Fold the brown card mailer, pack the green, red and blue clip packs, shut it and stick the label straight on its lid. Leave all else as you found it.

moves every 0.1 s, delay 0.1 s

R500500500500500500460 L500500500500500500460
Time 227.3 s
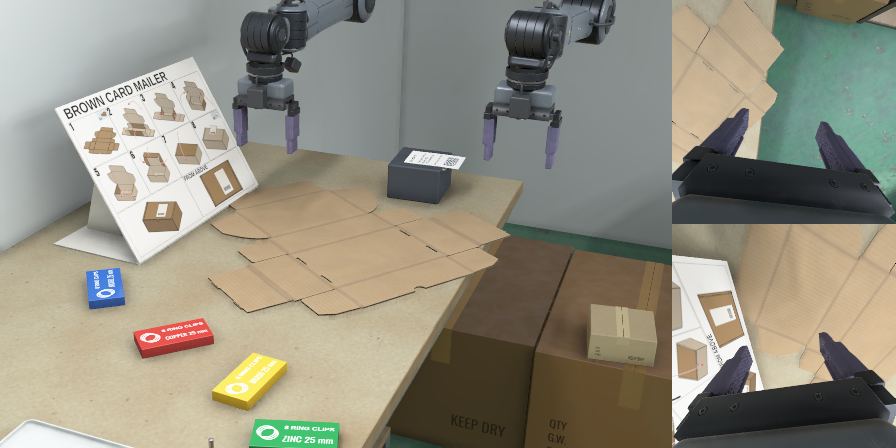C525 R470653660500600500592500461094e511597741 L579643614500600500592500461094e623597693

R499502502500505500460 L496504503500500500460
R498506504500512501460 L490511508500500500460
R498508506499517502500 L487515511
R498508507499518502460 L486515511500500500460
R498509507499518502465 L486515511500500500463
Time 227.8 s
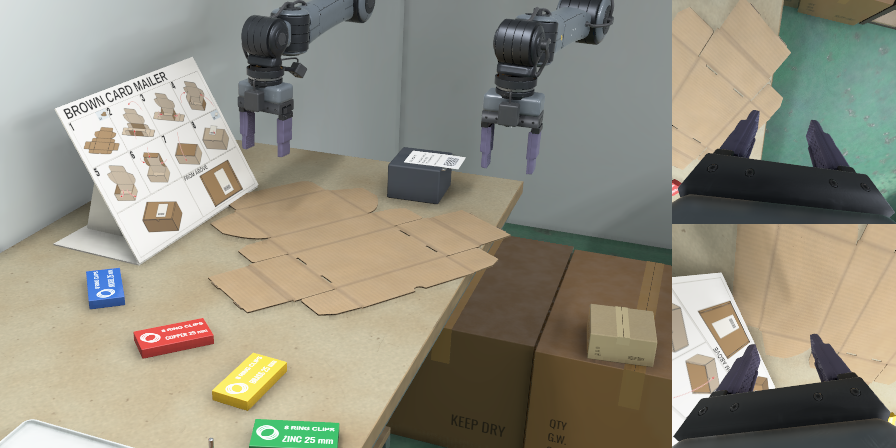C525 R469656662498600499581501441057e511597743 L574649618500600500592500461054e623597695

R498508506499518502500 L485515511
R498508507500518501500 L485515511
R498509507500518501500 L486515511
R498509506499518502500 L486515511
R498508506499518502500 L486516511
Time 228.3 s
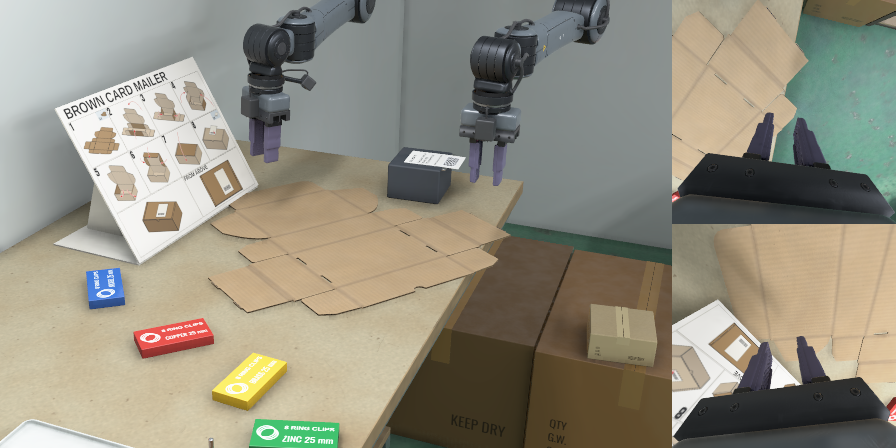C525 R468661666495600499555502417036e511598746 L567657625500600500592500461030e622597696

R498508507500518502500 L485515510
R498508507500518502500 L486514510
R498508506499518502500 L486515511
R498508506499518502500 L486516511
R498508507499518501500 L486515510
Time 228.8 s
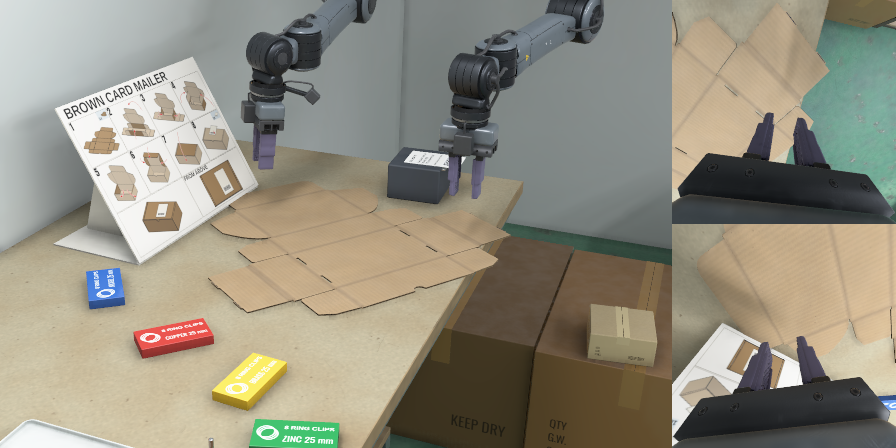C525 R467665669491600501523503403036e512598747 L559666631500600500592500461030e619597697

R498508507499518501500 L486515510
R499509507500518502500 L488517510
R498509507500518502500 L490519509
R498508506499518502500 L492520507
R497509506499518502500 L494521504
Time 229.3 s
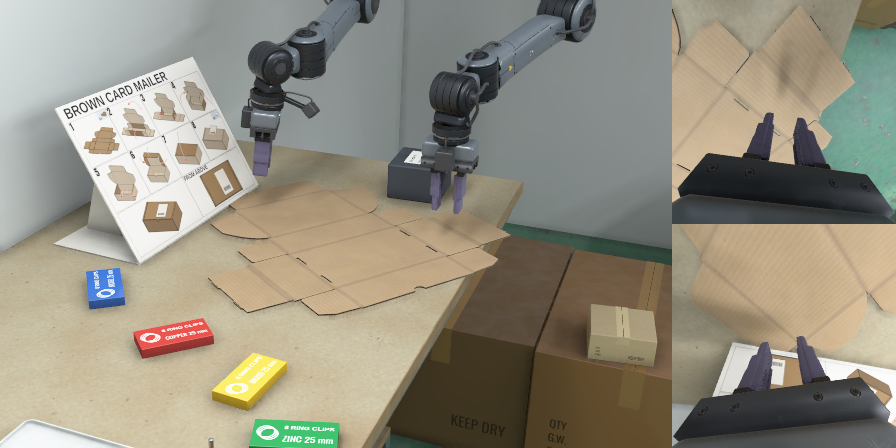C525 R466670673489599503487502401036e514598746 L552676636500600500592500461030e615596696

R497511507500518501500 L497522502
R497513507500518501500 L499523501
R496520507500515502500 L500519500
R494530507500510502500 L500514500
R495528504499506501500 L500510500
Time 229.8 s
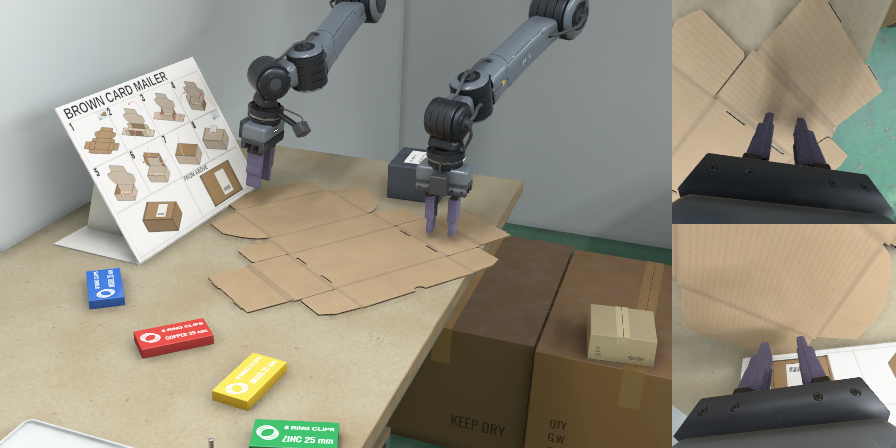C525 R463681677488599506459501409036e517597740 L552687637500600500592500461030e610594694

R497517502 L500508500
R499508501500500500500 L500506500
L500504500
hold
hold
hold
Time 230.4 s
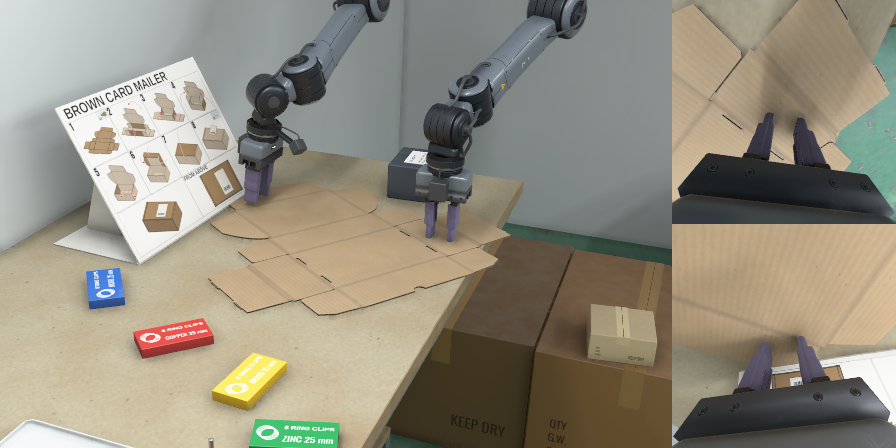C525 R463686678488599506457500410036e518596738 L552689637500600500592500461030e610593693

hold
hold
R498499500
R497499500
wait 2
R500500500
R500502500 L501505499
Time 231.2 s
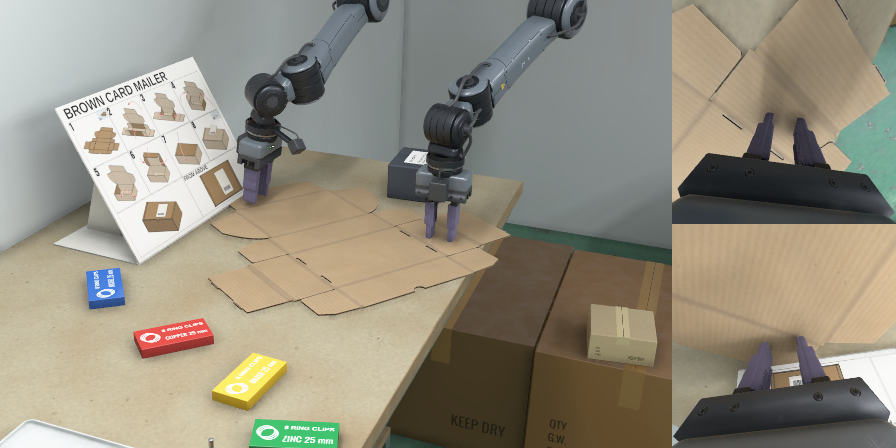C525 R462686678488599506457500410036e518596738 L552689637500600500592500461030e610594693

R500504500 L503506498
R499503500 L506506497
L510506495
R500501500 L513507495
R500501500 L515507495
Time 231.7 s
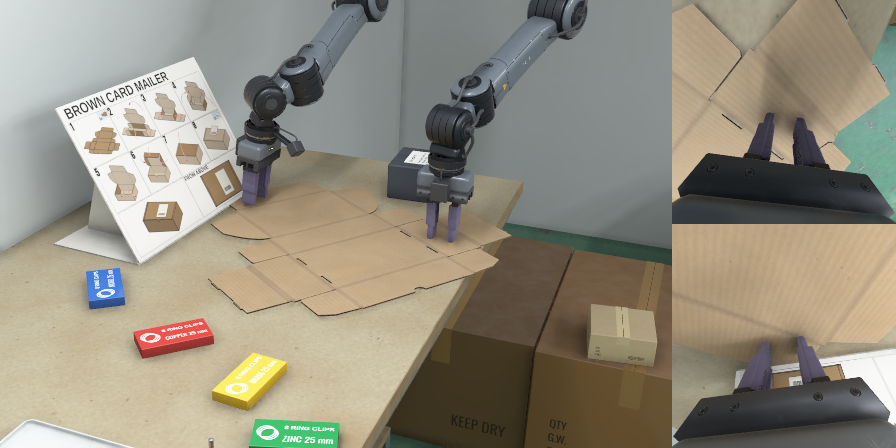C525 R462687678488599506457500410036e517596738 L553689635500600500592500460029e611594693

R498500501 L514509497
R495500503 L511510499
R494500504 L510510500
R496500503
R497501502 L511510499
